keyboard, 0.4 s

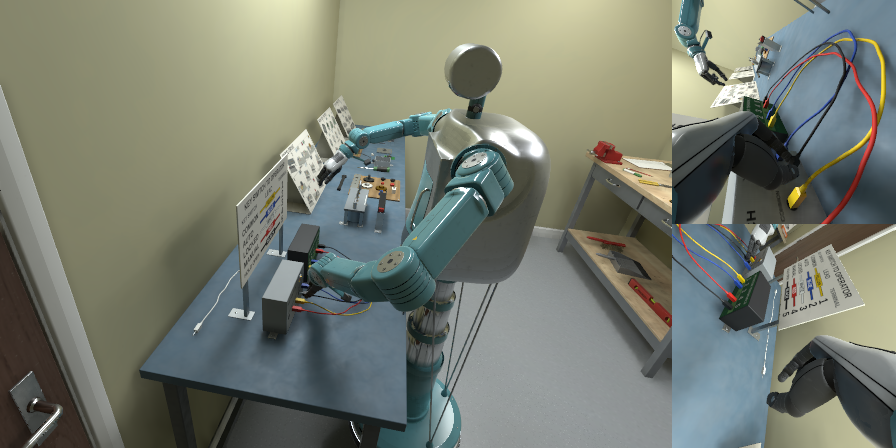R -6 556 1368, -38 90 21, -61 -7 -79, 10, tips 16 29 124, 15 65 125, 6 43 74. L -27 713 871, -40 91 13, -16 7 -98, 1, tips 15 -34 124, 16 -56 125, 6 -44 65. Base. Camera 770, 4 48 88, 100 -8 0

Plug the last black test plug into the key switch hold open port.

L> a3 r1 w1 x1 thumb 0 -6 -3 index 2 6 -3
